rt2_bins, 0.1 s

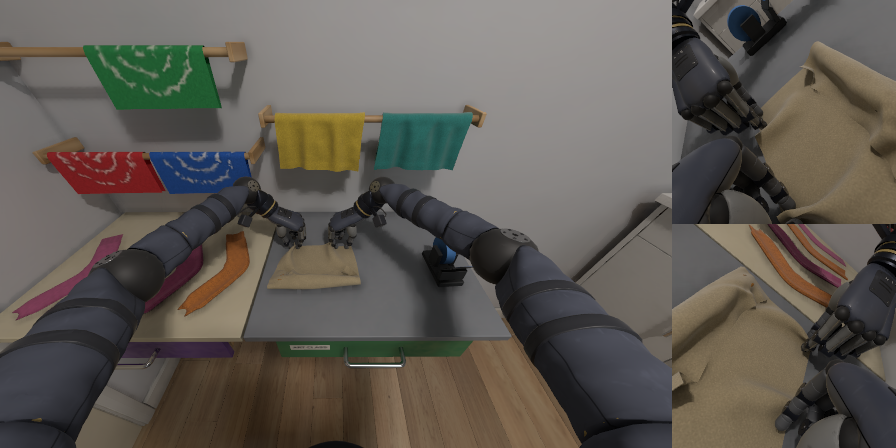R 646 -16 816, 0 2 -100, 0 100 2, 8, tips 15 30 125, 15 62 125, 6 44 75, -10 40 66, -22 39 60. L 646 131 815, 0 -2 -100, 0 100 -2, 0, tips 15 -35 124, 16 -55 125, 7 -43 72, -10 -40 64, -21 -40 58. Base. Head 0 39. Camera 135 0 1316, 78 0 -63, 0 -100 0

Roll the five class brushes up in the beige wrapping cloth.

0 128 128 128 128 128 128 233 128 128 128 128 128 128 128 128 128 128 128 128 128 128 128 128 128 128 128 128 128 234 128 129 128 128 128 128 128 128 128 128 128 128 128 128 128 128 128 128 128 128
